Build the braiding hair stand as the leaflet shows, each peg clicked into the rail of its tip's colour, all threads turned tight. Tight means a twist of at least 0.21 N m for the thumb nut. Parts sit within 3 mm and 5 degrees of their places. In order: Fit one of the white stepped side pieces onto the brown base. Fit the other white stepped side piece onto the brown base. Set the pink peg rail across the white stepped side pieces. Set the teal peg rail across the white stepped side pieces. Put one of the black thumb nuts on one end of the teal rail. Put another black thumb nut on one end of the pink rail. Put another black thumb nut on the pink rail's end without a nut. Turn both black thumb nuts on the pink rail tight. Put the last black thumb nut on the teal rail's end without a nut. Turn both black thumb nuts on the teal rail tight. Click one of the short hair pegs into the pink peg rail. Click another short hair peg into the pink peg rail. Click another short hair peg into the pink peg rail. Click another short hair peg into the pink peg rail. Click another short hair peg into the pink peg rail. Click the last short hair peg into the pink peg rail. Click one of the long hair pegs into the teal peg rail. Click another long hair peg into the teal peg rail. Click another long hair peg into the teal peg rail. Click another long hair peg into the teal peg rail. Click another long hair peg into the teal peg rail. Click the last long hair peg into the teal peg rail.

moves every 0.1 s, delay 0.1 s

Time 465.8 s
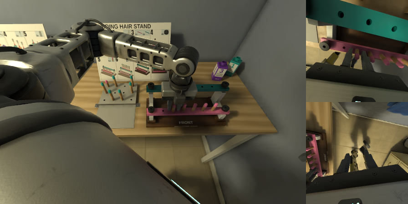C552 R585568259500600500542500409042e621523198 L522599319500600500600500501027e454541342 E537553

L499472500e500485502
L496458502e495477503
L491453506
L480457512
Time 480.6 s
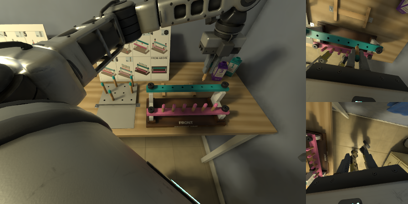C552 R585568259500600500542500409042e621523198 L558570340499600499600501502012e490529336 E537553

L517516500
L505514501
L501508501
hold
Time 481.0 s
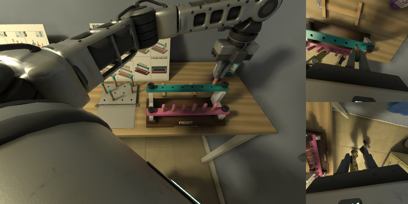C552 R585568259500600500542500409042e622523198 L565575339500600500600500502012e494531334 E537553

hold
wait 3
L499501500
L499503500
L499505500
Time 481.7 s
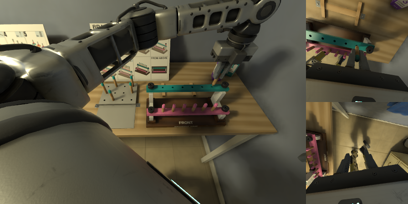C552 R585568259500600500542500409042e621523198 L564576339500600500600500502012e493531334 E537553

L500506500
L500506500
L500505500
L500506500
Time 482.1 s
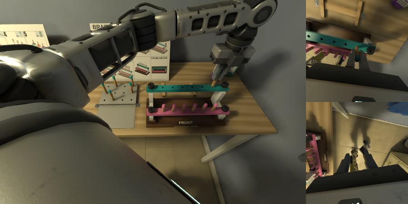C552 R585568259500600500542500409042e622523198 L564578339500600500600500502012e493532334 E537553

L500508500
L500510500
L500511500499500500500
L500513500
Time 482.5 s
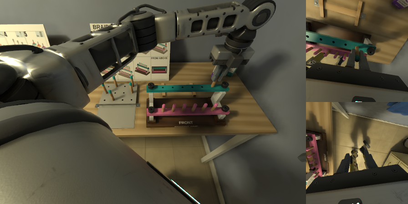C552 R585568259500600500542500409042e622523199 L564579340500600500600500502012e493533335 E537553

L500513500
hold
L500508500
L500506500
L500503500
L500501500
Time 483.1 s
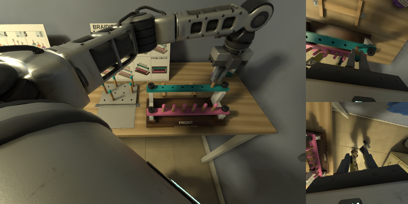C552 R585568259500600500542500409042e622523199 L564580340500600500600500502012e493534334 E537553

hold
hold
L500500500500500500515
hold
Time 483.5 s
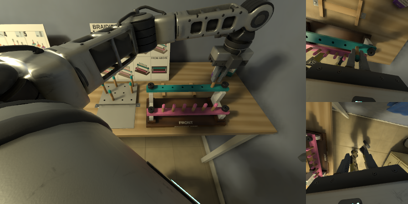C552 R585568259500600500542500409042e622523198 L564580339500600500600500502027e493534334 E537553

hold
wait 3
L500487500
L499474500
L492467500
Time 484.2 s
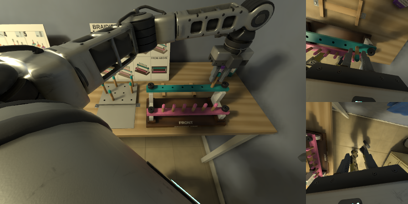C552 R585568259500600500542500409042e621523198 L564576339500600499600500502027e493531334 E537553

L483471501e486485508
L468484502e470493514
L455499503
L448508503
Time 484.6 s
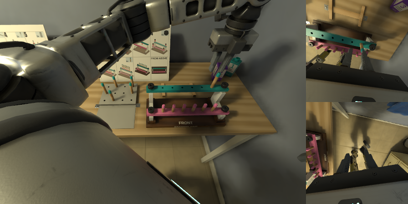C552 R585568259500600500542500409042e621524198 L554567340500600500600500502027e481529340 E537553

L447510503
L447511502
L446511502
L446511503
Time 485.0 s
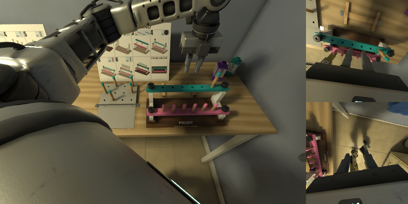C552 R585568259500600500542500409042e621523198 L531571341500600500600500502027e458533343 E537553

L446510503e444503494
L446510503e444500490
L447510503e446499486
L447511503e446500481
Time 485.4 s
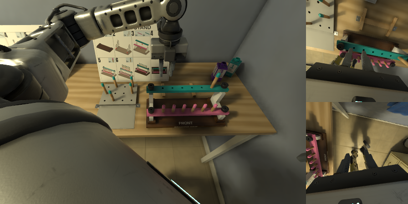C552 R585568259500600500542500409042e622524198 L508575342500600500600500502027e434534339 E537553

L447510503e449496477
L446510503e450493472
L446510503
L447510503
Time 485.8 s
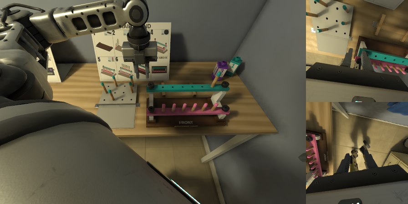C552 R585568259500600500542500409042e621523198 L485579344500600500600500502027e412531327 E537553

L447510503
L447511503
L448513502
L456522502
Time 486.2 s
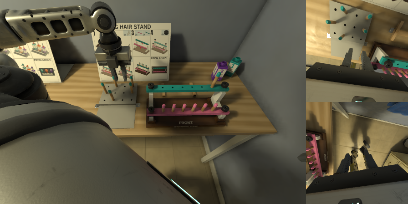C552 R585568259500600500542500409042e622523198 L462584345500600499600500502027e396525310 E537553

L466530502e486495478
L480531502e494499490
L492525501
L498515500
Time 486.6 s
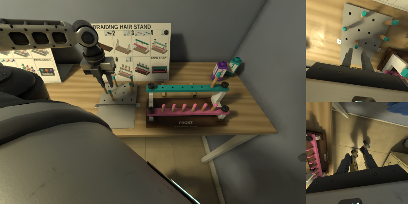C552 R585568259500600500542500409042e622523198 L450596346500600499600500502027e393523304 E537553

L500505500
hold
hold
hold
L501512501
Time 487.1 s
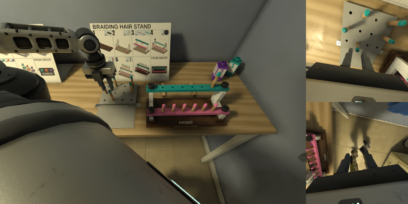C552 R585568259500600500542500409042e621523198 L449598345500600499600500502027e393523305 E537553

L501524501501500500500
L500528500
L500524500
L500515500
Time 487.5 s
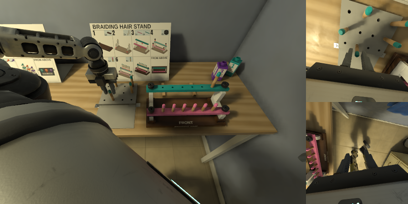C552 R585568259500600500542500409042e622523198 L450608346500600500600500502027e395524308 E537553

L500505500500500500473
hold
hold
hold
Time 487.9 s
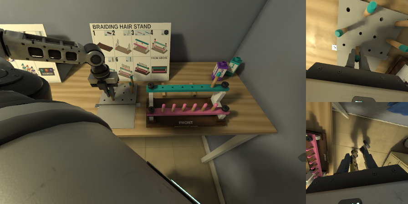C552 R585568259500600500542500409042e621523198 L450610346500600500600500502012e396525309 E537553

hold
hold
L500487500
L501473500
L504460500
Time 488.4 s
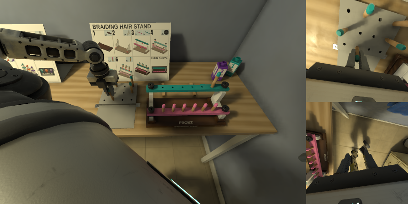C552 R585568259500600500542500409042e622523198 L450604346500600500600500502012e395524307 E537553

L508453499
L515451499
L522453498
L531458498
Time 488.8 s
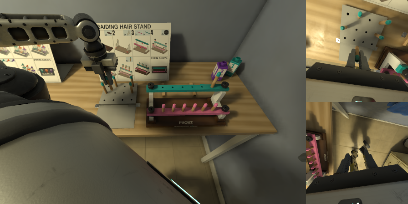C552 R585568259500600500542500409042e622523198 L456584345500600501600500502012e395523307 E537553

L538464498
L545472497
L549480497
L552487497e541510540
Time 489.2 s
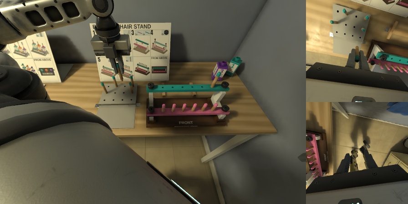C552 R585568259500600500542500409042e622523198 L474571344500600500600500502012e407529322 E537553

L553492497e545506536
L553495497
L553498496
L553498496
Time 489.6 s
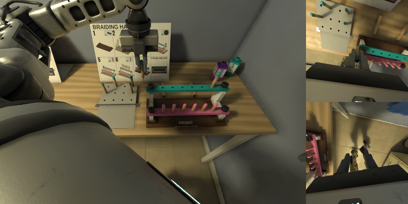C552 R585568259500600500542500409042e622523198 L497569343499600500600501502012e427532336 E537553

L553497497
L553497497e552493514
L553498497e549487510
L553497497
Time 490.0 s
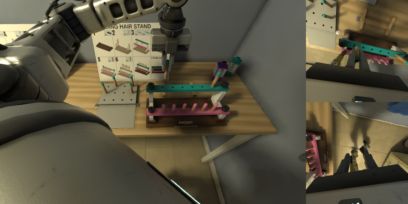C552 R585567259500600500542500409042e621523198 L523567341499600500600501502012e450529342 E537553

L553497496
L552497496
L551498497
L546504497
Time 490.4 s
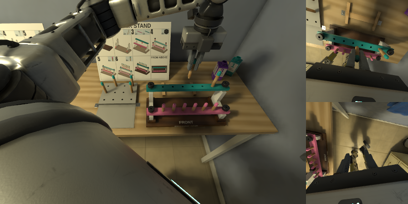C552 R585567259500600500542500409042e621523199 L542566340499600500600501502012e472527342 E537553

L538511498
L524518499
L511521500
L503516500
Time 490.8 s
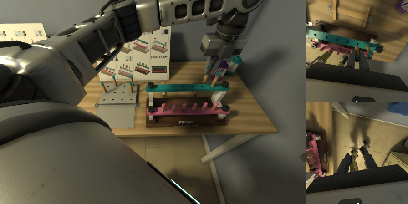C552 R585567259500600500542500409042e621523199 L554572339500600500600500502012e483529339 E537553

L500508500
L499503500
hold
hold
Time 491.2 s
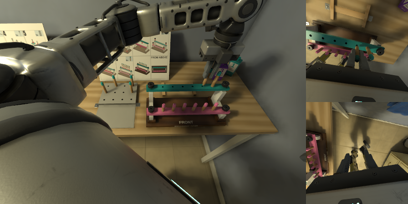C552 R585567259500600500542500409042e621523198 L554574339500600500600500502012e483531339 E537553

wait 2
L500501500
L500503500
L500505500
L500505500
L500505500
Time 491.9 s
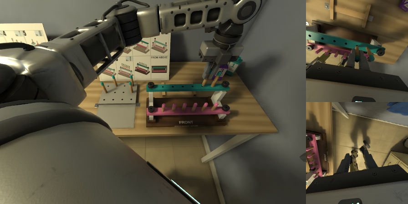C552 R585567259500600500542500409042e621523198 L554576339500600500600500502012e482532339 E537553

L500506500
L500506500
L500507500
L500509500
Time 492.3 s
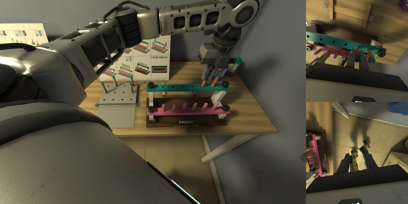C552 R585567259500600500542500409042e622523199 L554577339500600500600500502012e482532339 E537553

L500510500e498502500
L500512500500500500500e499503500
L500511500e499504500
L500509500e500504500
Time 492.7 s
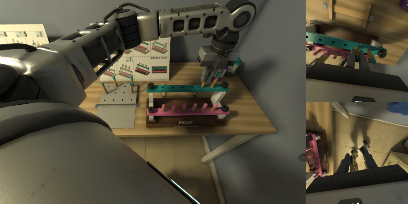C552 R585568259500600500542500409042e622524199 L554580339500600501600500502012e482533339 E537553

L500508500e500503500
L500506500e499503500
L500503500e500502500
L500501500e500500500
L500500500e500500500
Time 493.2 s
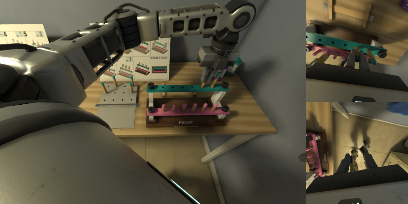C552 R585568259500600500542500409042e622523198 L554579339500600501600500502012e482533339 E537553

Le500500500
hold
hold
L500500500500500500515
hold
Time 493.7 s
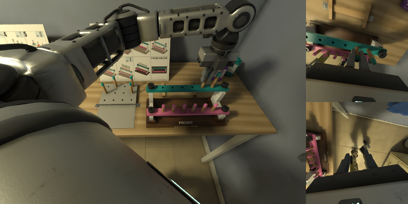C552 R585568259500600500542500409042e621523198 L554580339500600501600500502012e482533339 E537553

hold
hold
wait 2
L500486500
L499473501
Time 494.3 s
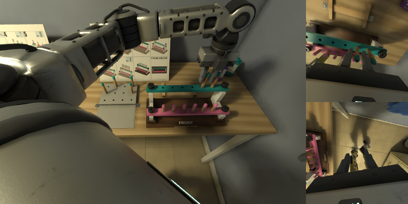C552 R585568259500600500542500409042e621523198 L554579339500600501600500502027e482532339 E537553

L493468502
L484474503
L469490508
L457506511e457502510
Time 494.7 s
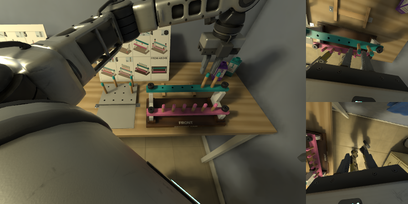C552 R585568259500600500542500409042e621523198 L549567340500600501600500502027e476529341 E537553

L451515512
L450517512
L449519512
L449519512
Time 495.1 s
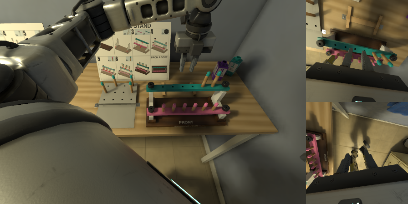C552 R585567259500600500542500409042e621523198 L528573345501600501600499502027e454531343 E537553

L449518512
L449518512
L449518513
L449518513
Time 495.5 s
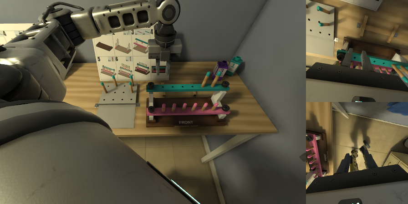C552 R585567259500600500542500409042e621523198 L506581351500600501600500502027e432534338 E537553

L449518512e458495480
L450518512499500501500
L452518512
L456519511
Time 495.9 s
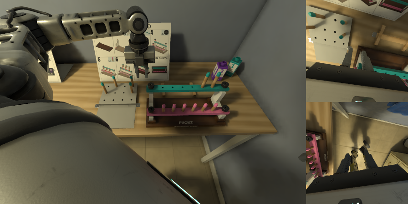C552 R585568259500600500542500409042e622523198 L484589356500600500600500502027e415533329 E537553

L470520507
L485520503
L495513501
L499505501
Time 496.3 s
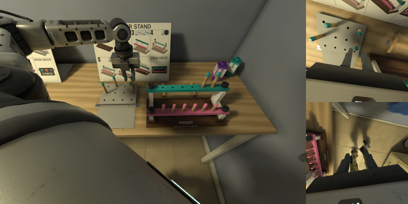C552 R585568259500600500542500409042e622523198 L473598358500600500600500502027e410533325 E537553

hold
L500500500
hold
hold
L501512500
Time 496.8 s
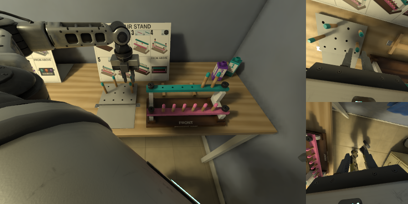C552 R585568259500600500542500409042e621523198 L473598359500600500600500502027e410533325 E537553

L501524500
L501529500
L500525500
L500515500
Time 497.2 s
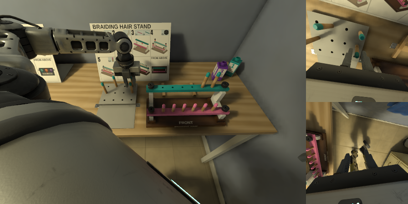C552 R585568259500600500542500409042e621523198 L473609359499600500600501502027e412535326 E537553

L500505500500501499473
hold
L499499500500500500500
hold
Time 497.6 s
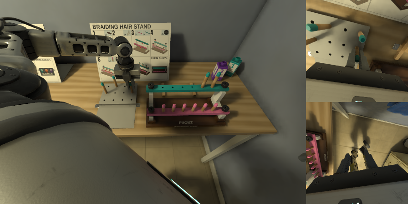C552 R585568259500600500542500409042e622523198 L473610359500600500600500501012e412535326 E537553

hold
hold
L501486500
L504471499
L513460496
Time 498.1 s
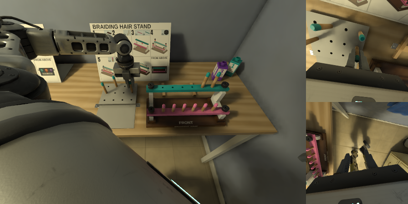C552 R585568259500600500542500409042e622523198 L473604359500600500600500501012e411534325 E537553

L524456493
L536462490
L545471488e530499521
L550477486
